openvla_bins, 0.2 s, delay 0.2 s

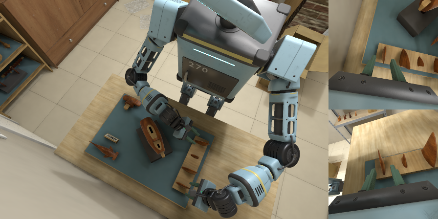R 161 151 961, 69 59 43, -46 81 -37, 40. L 118 363 830, -45 16 88, 45 -81 38, 40. Base. Camera 1030, 0 -42 -91

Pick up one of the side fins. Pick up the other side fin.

134 131 134 128 126 129 93 124 129 139 128 128 129 94 128 128 128
